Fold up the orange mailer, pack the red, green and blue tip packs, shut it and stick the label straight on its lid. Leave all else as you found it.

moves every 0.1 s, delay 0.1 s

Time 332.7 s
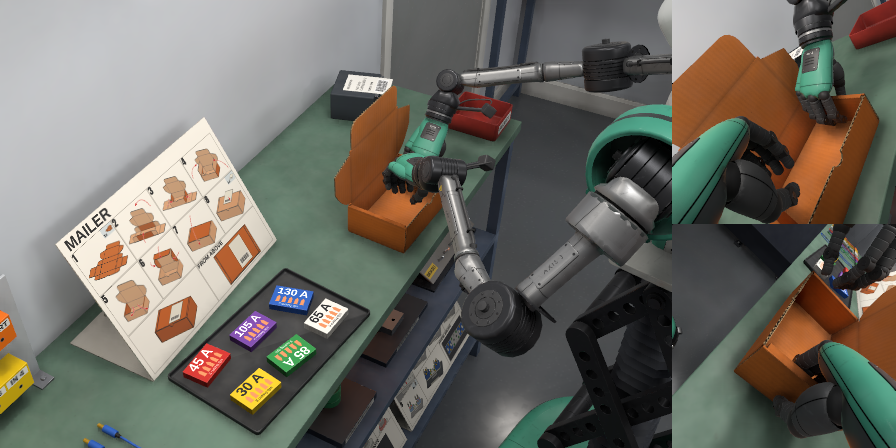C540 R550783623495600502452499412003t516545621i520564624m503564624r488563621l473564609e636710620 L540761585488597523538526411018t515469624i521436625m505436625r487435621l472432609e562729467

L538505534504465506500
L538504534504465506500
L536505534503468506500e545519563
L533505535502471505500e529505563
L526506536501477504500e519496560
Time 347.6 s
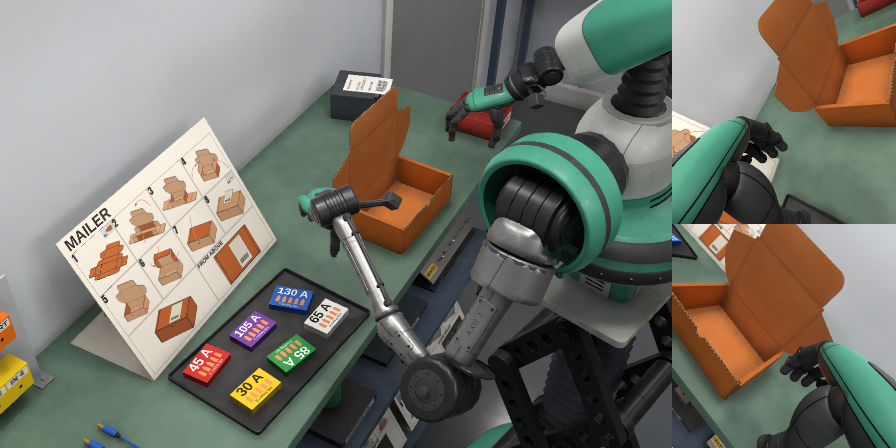C540 R572752621484599502402484516071t515504625i521590626m504590625r487590622l472591608e686687613 L497753544497599517518517403070t515496624i521411625m504411625r487410621l472408608e539740445

hold
hold
hold
hold
hold
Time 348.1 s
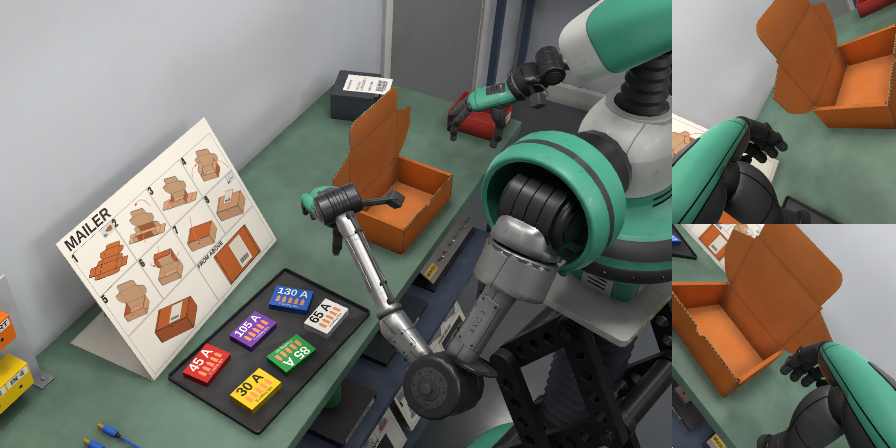C540 R573752621484599502403484516071t515504625i521590626m504590625r487590622l472591608e686687613 L498753544497599517518517403070t515496624i521411625m504411625r487410621l472408608e539740445

L483499489495511503500t500498500i500501500m500502500r500502500l500502501
L465501478490522505500t500495501m500501500
L458513474490524505500t500490500i500504500m500502500
L467529479492519503500t500499500i500501500
L475541484494515503500
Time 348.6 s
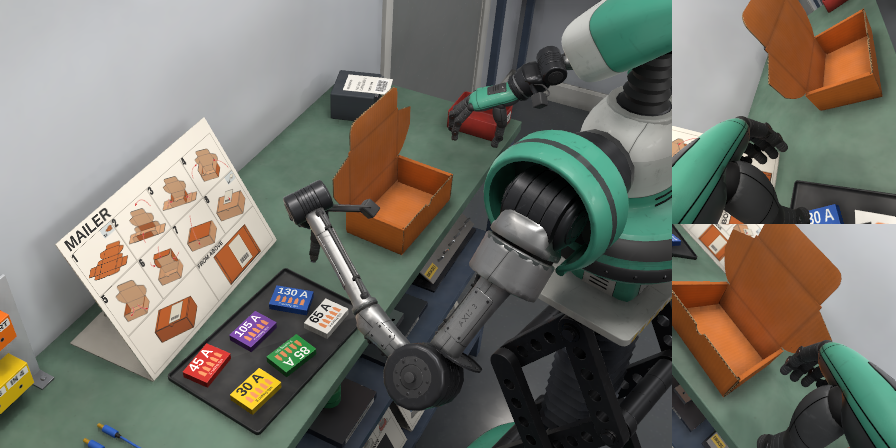C540 R573752621484599502403484516071t515504625i521590626m504590625r487590622l472591608e686687613 L488754538494600508496508400064t515492625i521412625m504412625r487412621l472410609e530734444

L481540487495513503500
L489527492497508502500
Lt500501500
L499501499
hold
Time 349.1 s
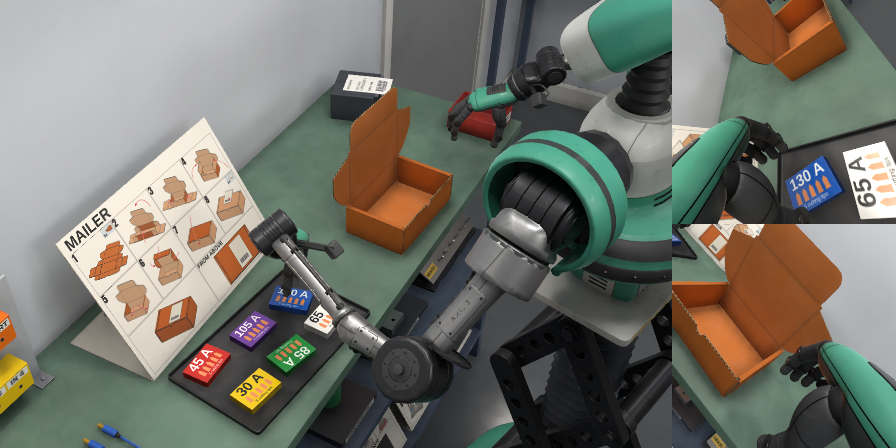C540 R573752621484599502403484516071t515504625i521590626m504590625r487590622l472591608e686687613 L480769532492600502477500403065t515493624i521413625m504413625r487412621l472410609e527732445

hold
hold
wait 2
L499499500
hold
hold
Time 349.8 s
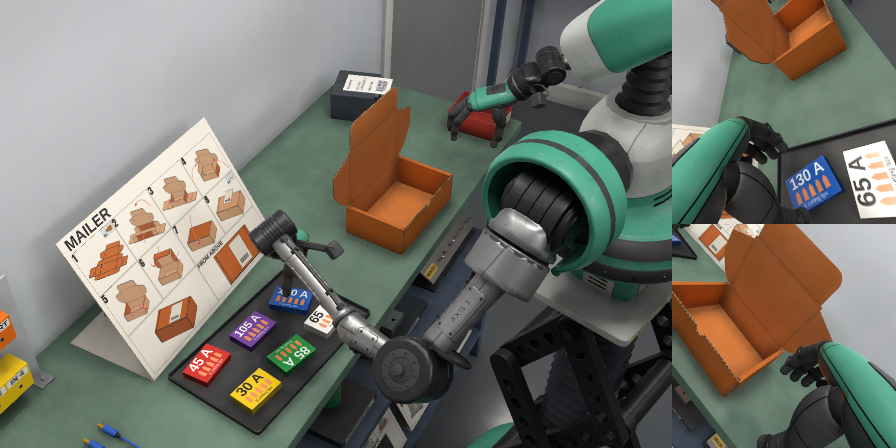C540 R573752621484599502403484516071t515504625i521590626m504590625r487590622l472591608e686687613 L480769532492600502478500403065t515493624i521413625m504413625r487412621l472410609e527732445

hold
L501514503t500503500i500498500m500498500r500498500l500498499
L501528504500501500500
L502532504t500502500m500498500
L500524502
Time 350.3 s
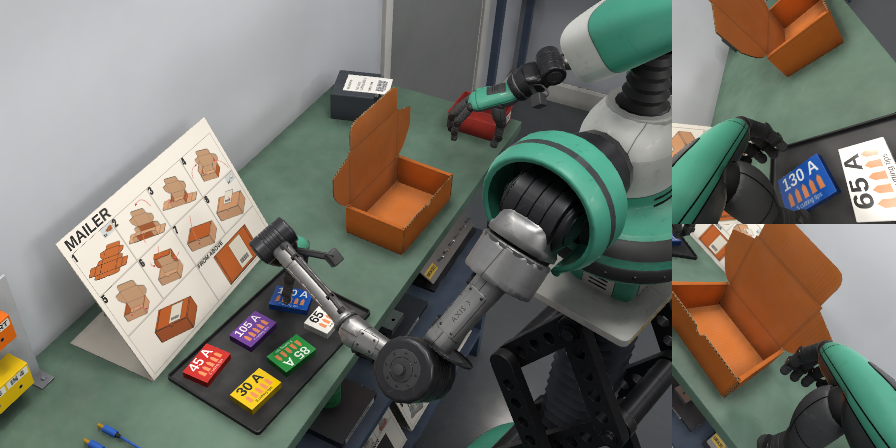C540 R573752621484599502403484516071t515504625i521590626m504590625r487590622l472591608e686687613 L480776533492600502477500403069t515495624i521411626m504411625r487411621l472409608e528734446

L500518501500500501500l501501501
L500515500
L500510499l500501500
hold
Ll499498499
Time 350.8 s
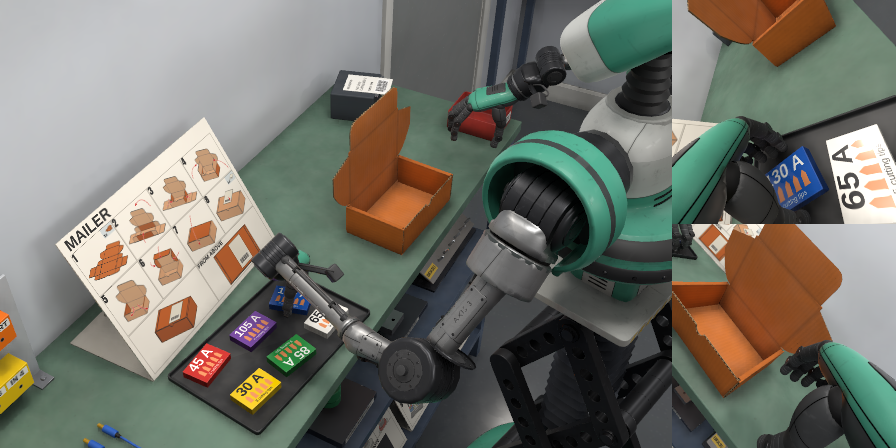C540 R573752621484599502403484516071t515504625i521590626m504590625r487590622l472591608e686687613 L480784533491600502477500403070t515496624i521411626m504411625r487410621l473411609e530736447

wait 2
Lt500494500i500505500m500506500r500506500l499502500
Lt500488500i500511500m500511500r500512500l499508500
Lt500488500i500511500m500512500r500512500l499508499
Lt500489500i500511500m500511500r500510500
Lt501491499i500504499m500502499r500504500l500502499
